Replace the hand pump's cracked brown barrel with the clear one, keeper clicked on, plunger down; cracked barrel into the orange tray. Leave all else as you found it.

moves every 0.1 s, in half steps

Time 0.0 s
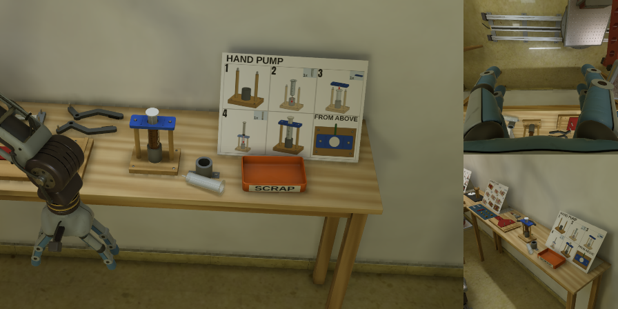C543 R430744435500600500400500502126t518426647i518574647m482574647r482426647e350639462

hold
B500495500
B500483500
B500466500
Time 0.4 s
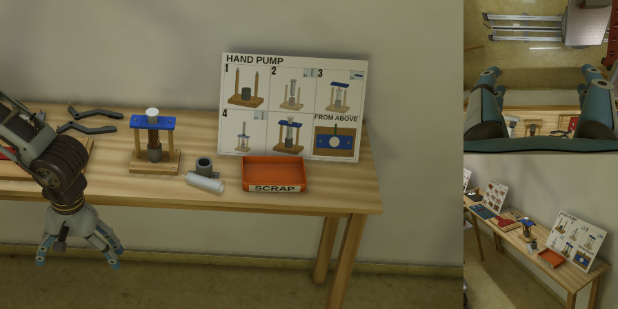C543 R434744435500600500400500502126t518426647i518574647m482574647r482426647e352639462

B500451500
B500443500
B500443500
B499449500
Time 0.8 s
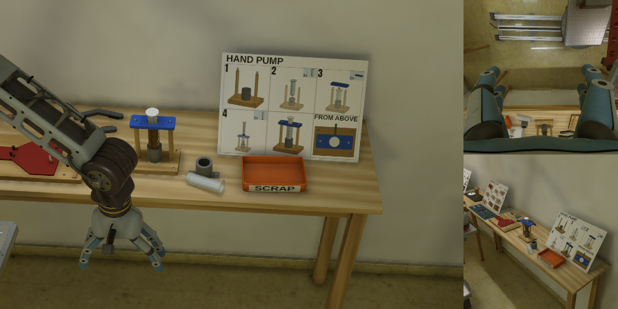C543 R456744434500600500400500502126t518426647i518574647m482574647r482426647e373639461

B499461500
B500477500
hold
hold
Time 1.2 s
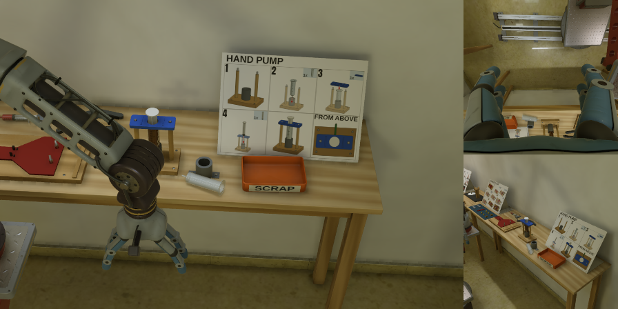C543 R464744434499600500400499502126t518426647i518574647m482574647r482426647e385639461

hold
hold
hold
hold
R500500508500492500500t500503500i500497500m500497500r500503500
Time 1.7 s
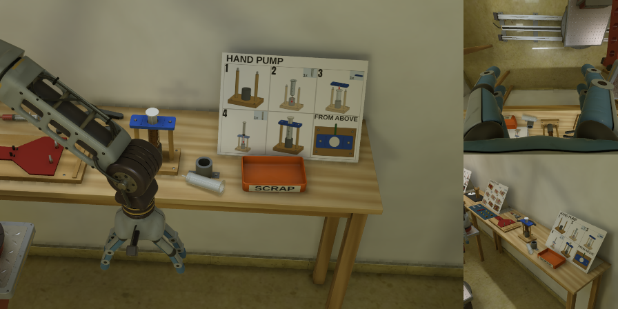C543 R464744434500600500400500502126t518426647i518574647m482574647r482426647e384639461

R499500520500480500500t500507500i500493500m500493500r500507500
R498500540500460500500t500510500i500491500m500491500r500509500
R497500556500440500500t500510500i500490500m500490500r500510500
R496498576500418500500t500509500i500490500m500490500r500510500
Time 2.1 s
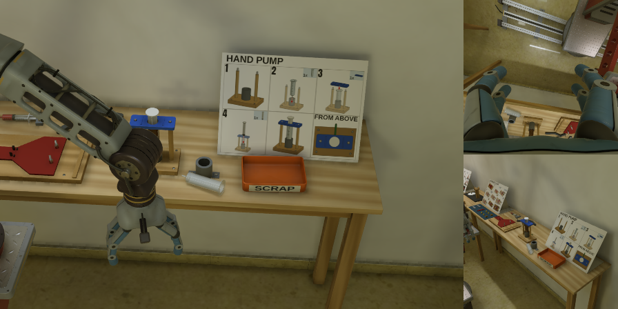C543 R463744442500600500404500470107t518438647i518562647m482562647r482438647e382639463

R492498590500404500500t500506500i500490500m500490500r500510500
R493498600501396501500t500505500i500489500m500489500r500511500
R494500602501394501500t500505500i500489500m500489500r500511500
R494500602501392501500t500507500i500489500m500489500r500511500
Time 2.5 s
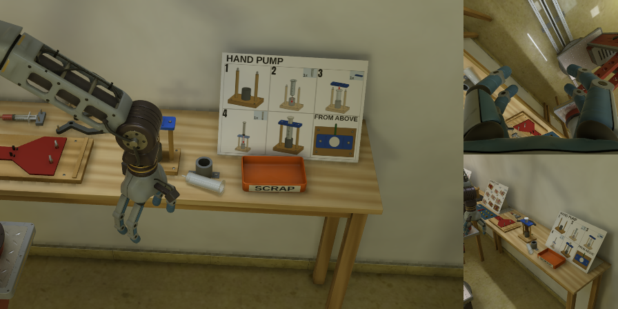C543 R462743462499600499448499414087t518446647i518549647m482549647r482451647e379638468

R492498602501392499500t500507500i500489500m500489500r500511500
R492498602503392500500t500508500i500489500m500489500r500511500
R492498602503392500500t500508500i500489500m500489500r500511500
R494500602501392501500t500509500i500495500m500495500r500505500
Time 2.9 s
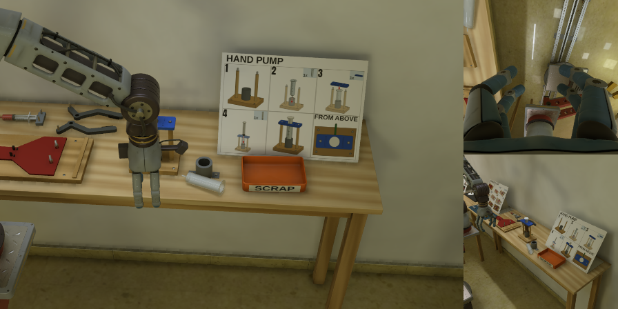C543 R460743483499600499522500402063t518456647i518536647m482536647r482464647e377637473

R493500603500392500500t500508500i500495500m500495500r500505500
R493500603501392501500t500509500i500496500m500496500r500504500
R493498600503392500500t500505500
R494498602503392500500t500505500
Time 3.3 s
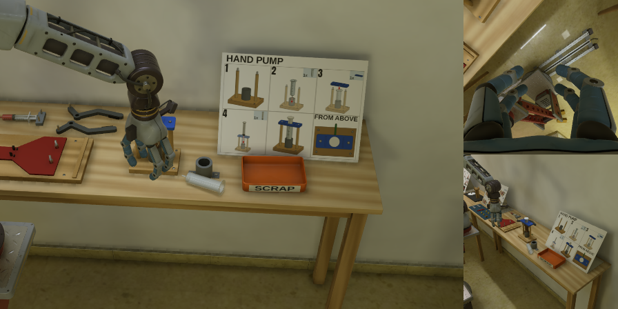C543 R459743503499600499583500444050t518465647i518532647m482532647r482468647e379638478

R494498602503392500500t500504499i500494499m500494499r500506499
R493500603501392501500t500510498i500486497m500486497r500514497
R493500600501392501500t500501500i500501500m500501500r500499500
R493500603500392500500
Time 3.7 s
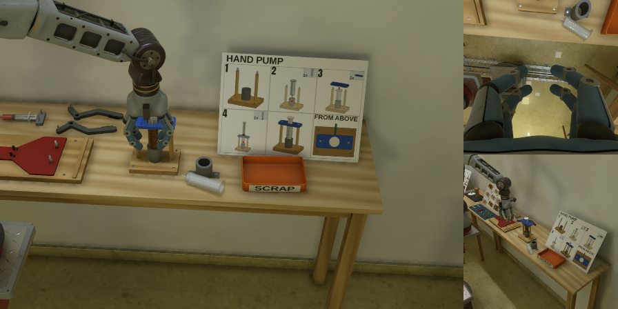C543 R457743524499600499599501516039t518471646i518526646m482526646r482474646e382639485

R494498602501392499500
R493500603503392500500t500499500i500503500m500503500r500497500
R492500599501392501500
R493500595501394501500
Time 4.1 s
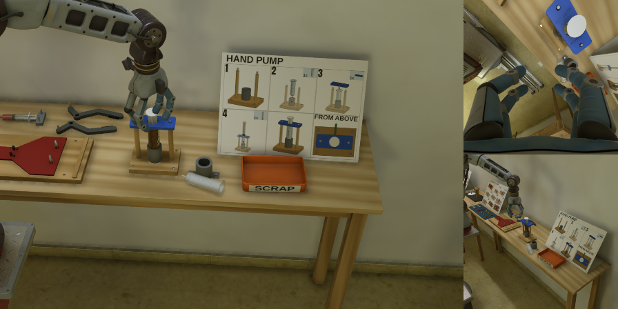C543 R456743544500600499561501579046t518469647i518531647m482531647r482469647e385642493

R494500586500398500500
R495502561501410499500
R496504541503428500500
R498506534501458501500
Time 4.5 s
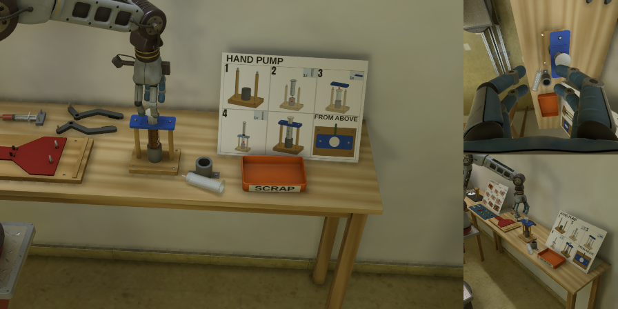C543 R455743556500600500507500600046t518469647i518531647m482531647r482469647e388644499

R498514545
R497522551
R497528548
R496528541501500499500
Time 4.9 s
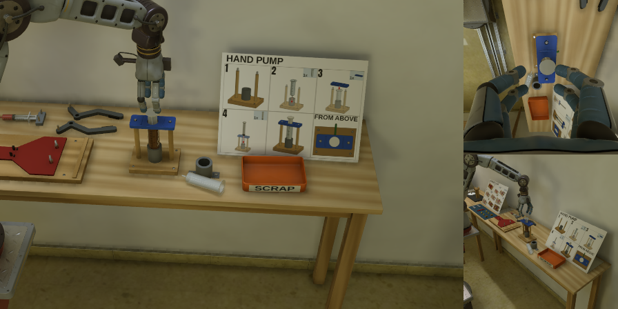C543 R455747565500600499505501600046t518469647i518531647m482531647r482469647e391647506

R497522527
R498514515
hold
hold
hold
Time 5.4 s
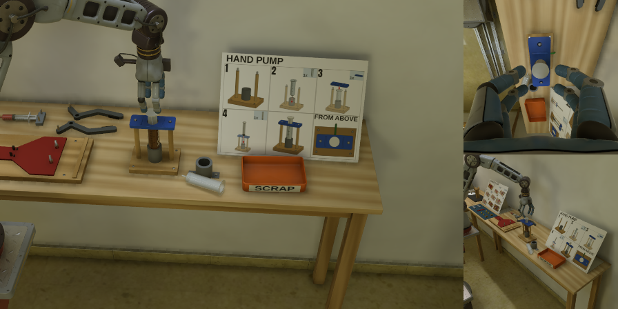C543 R454750568500600500504500600046t518469647i518531647m482531647r482469647e392649508

hold
R500508500t500503500i500497500m500497500r500503500
R500518500t500504499i500495499m500495499r500505499
R500532500t500501500i500499500m500499500r500501500
R499538499t500501500i500498500m500498500r500502500
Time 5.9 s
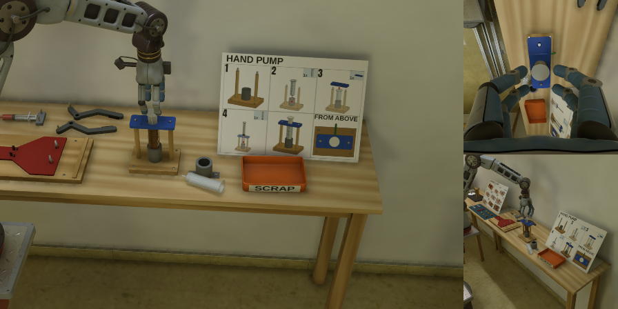C543 R454753568500600500504500600040t518472646i518528646m482528646r482472646e393650509

R499540499i500500501m500500501r500500501
R500534500
R500528500
R500522500
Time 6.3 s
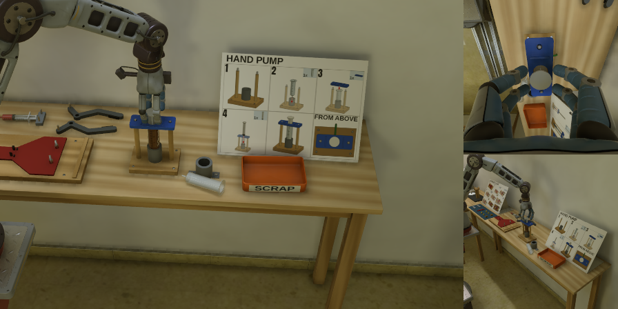C543 R454760568500600500504500600040t518472646i518528647m482528647r482472647e395651511

R500512500
hold
hold
Rt500503501i500496500m500496500r500504500
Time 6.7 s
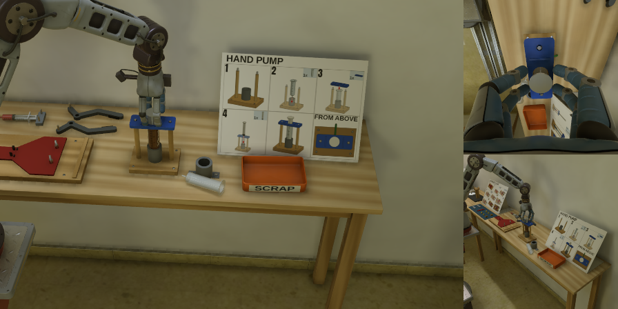C543 R454762568500600500504500600039t518472646i518528647m482528647r482472647e395652511

Rt500506501i500492500m500492500r500508500
Rt500509500i500489500m500489500r500511500
Ri500494500m500494500r500506500
Rt500506499i500494499m500494499r500506499
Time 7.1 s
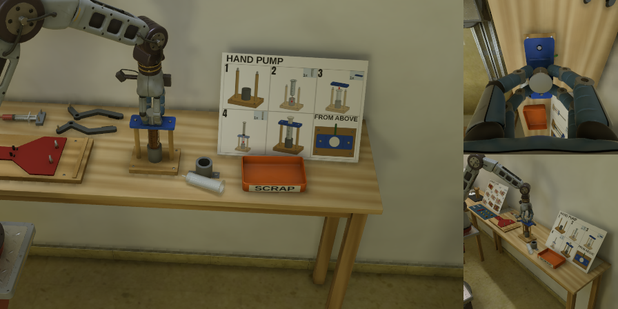C543 R454762568500600500504500600021t518481647i518518647m482518647r482482647e395652511

Rt500502499
Rt500505498i500491497m500491497r500509497
Rt500502500i500498500m500498500r500502500
Rt500501500i500498499m500498499r500502499
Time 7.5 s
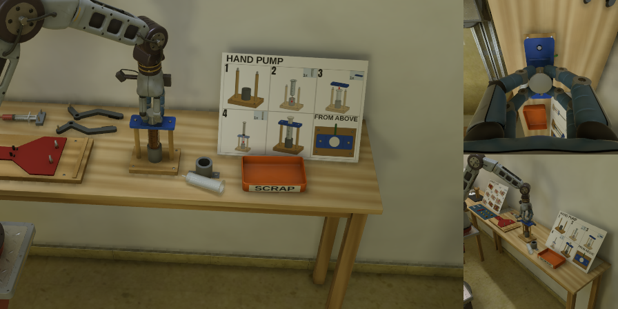C543 R454762568500600500504500600011t518485646i518513646m482513646r482487646e395652511

Rt500504499i500494498m500494498r500506498
Rt500500501i500502501m500502501r500498501
Rt500501500i500499500m500499500r500501500
Rt500504499i500494498m500494498r500506498
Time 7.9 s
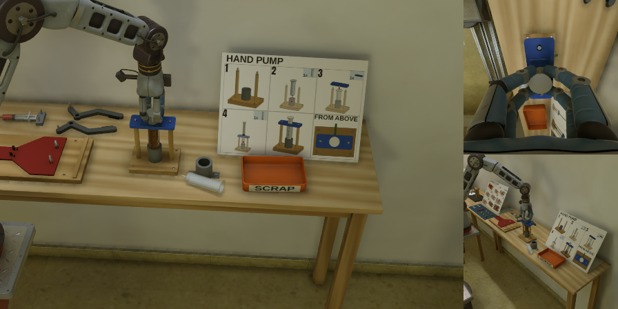C543 R454762568500600500504500600008t518487646i518511645m482511645r482489645e395652511

Rt500499501i500503501m500503501r500497501
hold
Rt500497501
hold
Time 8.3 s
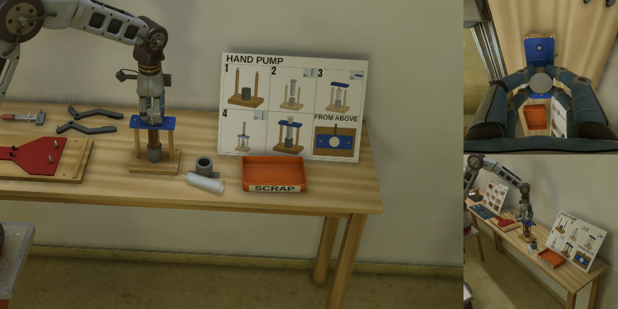C543 R454762568500600500504500600013t518486646i518514646m482514646r482486646e395652511

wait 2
R500490500
R500476500
R500458500
R500446500
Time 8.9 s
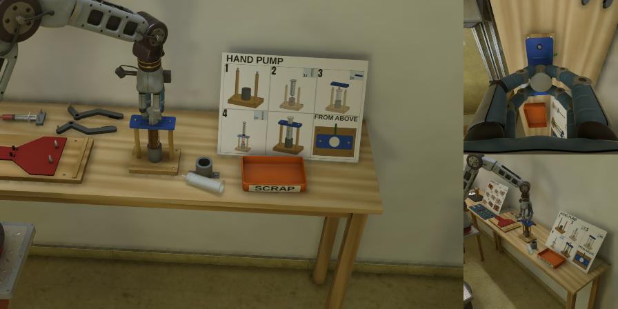C543 R454758568500600500504500600013t518486646i518514646m482514646r482486646e394651510

R500424500
R500406500
R500390500
R504390499
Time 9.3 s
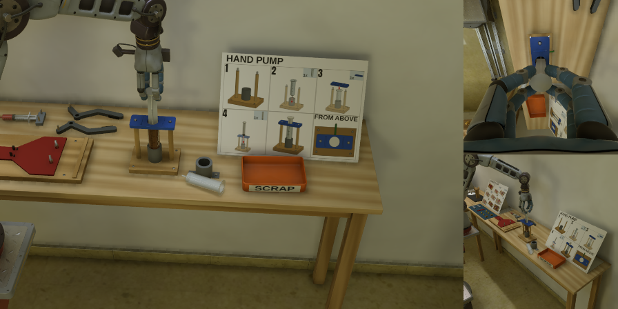C543 R454740568500600500504500600013t518486646i518514646m482515646r482486646e390647506

R519400491
R541418482
R567452472
R583484466
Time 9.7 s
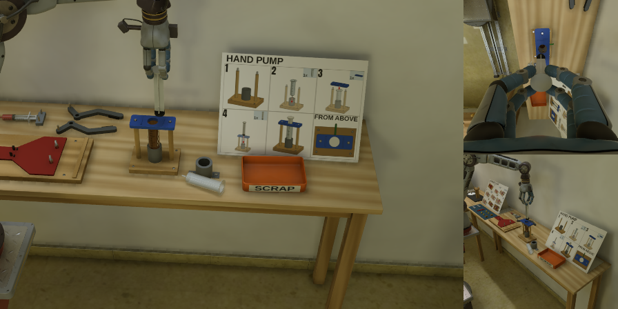C543 R461723565500600500504500600013t518486646i518514646m482515646r482486646e391647503

R590504462
R587506465
R572510473
R556512482
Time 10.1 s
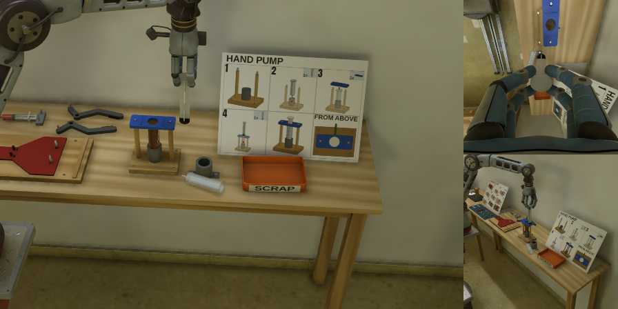C543 R478724558500600500504500600013t518486646i518514646m482515646r482486646e402652504

R546516491
R544518495
R540522497
R540522497
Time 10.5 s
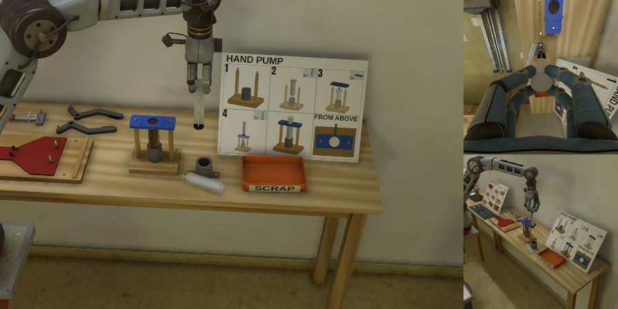C543 R487727557500600500504500600013t518486646i518514646m482515646r482486646e408657506

R534522499
R527516500
R514508498
hold
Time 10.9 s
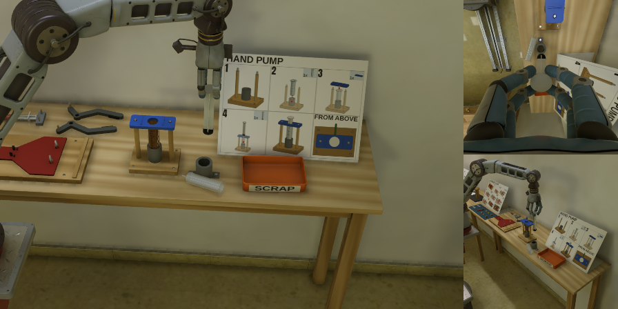C543 R493731557500600500504500600013t518486646i518514646m482515646r482486646e413660507

hold
hold
hold
hold
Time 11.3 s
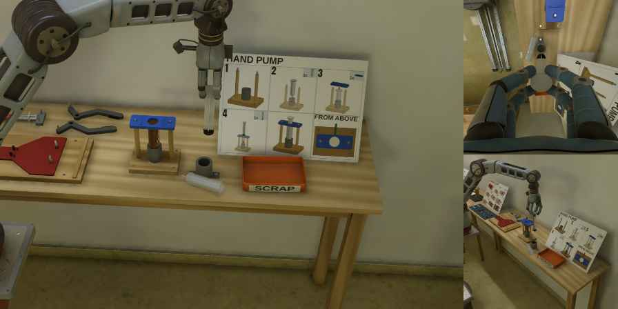C543 R493731556500600500504500600013t518486646i518514646m482515646r482486646e413660507

R499514501
R496532501
R490560501
R486580499
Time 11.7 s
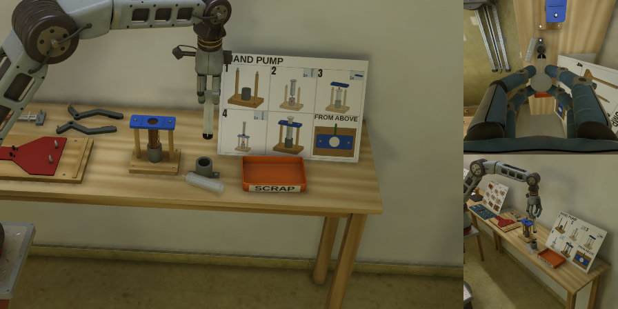C543 R492737557500600500504500600013t518486646i518514646m482515646r482486646e413660507

R486588499
R490582501
R493568501
R497554500
